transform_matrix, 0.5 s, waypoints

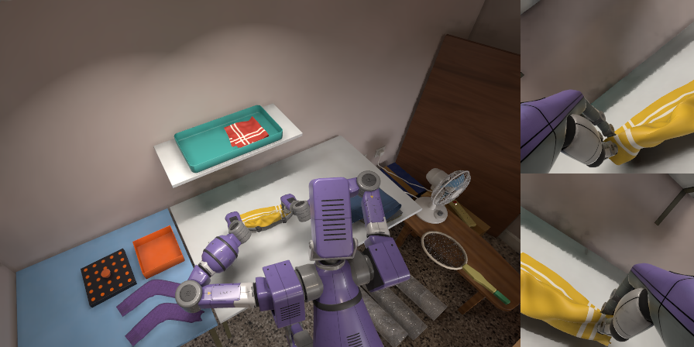R 519 27 80, 21 2 -98, 97 8 21, 0, tips 15 39 125, 20 52 126, 4 52 126, -13 47 121. L 499 270 80, 21 1 -98, -97 -8 -21, 0, tips 18 -43 123, 24 -56 126, 4 -52 124, -12 -48 122. Base. Camera -324 347 1329, 65 -16 -74, -27 -96 -3
right matrix: -0.080 0.974 0.212 0.519 0.997 0.079 0.016 0.027 -0.002 0.212 -0.977 0.080; gripper: 0.000; thumb: 0.015 0.039 0.125; index: 0.020 0.052 0.126; middle: 0.004 0.052 0.126; ring: -0.013 0.047 0.121
left matrix: 0.077 -0.974 0.212 0.499 -0.997 -0.076 0.015 0.270 0.002 -0.212 -0.977 0.080; gripper: 0.000; thumb: 0.018 -0.043 0.123; index: 0.024 -0.056 0.126; middle: 0.004 -0.052 0.124; ring: -0.012 -0.048 0.122
base: 0.000 0.000 0.000

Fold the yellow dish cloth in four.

right matrix: -0.080 0.978 0.190 0.500 0.997 0.079 0.012 0.026 -0.003 0.191 -0.982 0.068; gripper: 0.001; thumb: 0.019 0.071 0.109; index: 0.019 0.031 0.117; middle: 0.005 0.042 0.121
left matrix: 0.077 -0.978 0.192 0.480 -0.997 -0.075 0.018 0.269 -0.003 -0.193 -0.981 0.069; thumb: 0.019 -0.068 0.110; index: 0.019 -0.036 0.117; middle: 0.004 -0.045 0.121
